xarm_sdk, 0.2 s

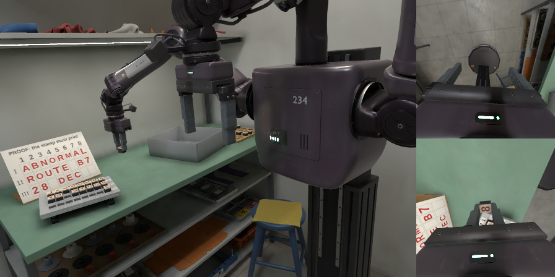R 324 -700 151, 0 0 -100, -37 93 0, 26. L 375 8 344, 0 0 -100, 0 -100 0, 110. Base. Camera 651 410 469, -54 -79 -27, -81 58 -8
right.set_servo_cartesian([324.3, -700.2, 151.4, 180.0, 0.0, -158.3])
right.set_gripper_position(197)
left.set_servo_cartesian([374.7, 8.4, 343.7, 180.0, 0.1, 0.0])
left.set_gripper_position(850)
base.move(0.0, 0.0, 0.0)

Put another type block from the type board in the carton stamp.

right.set_servo_cartesian([324.5, -700.6, 150.7, 179.9, 0.1, -158.3])
right.set_gripper_position(151)
left.set_servo_cartesian([375.1, 7.7, 343.4, 180.1, 0.1, 0.0])
base.move(3.9, 6.5, 2.8)
